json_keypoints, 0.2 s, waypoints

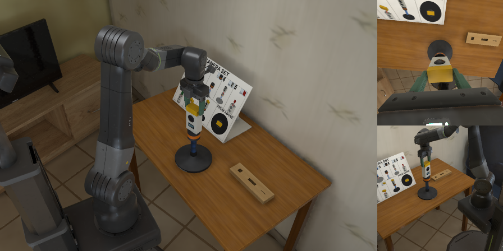R 476 199 299, 0 0 -100, 30 -95 0, 63. Base. Camera -45 -709 1165, 35 65 -68, 88 -48 0
{"arm": {"points": [476.7, 199.2, 419.0, 463.9, 238.2, 298.9, 489.1, 159.4, 299.1]}, "base": [0.0, 0.0, 0.000]}

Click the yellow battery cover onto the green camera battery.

{"arm": {"points": [464.7, 192.0, 479.2, 442.8, 254.4, 359.9, 482.8, 130.7, 358.6]}, "base": [0.6, -0.1, 0.000]}
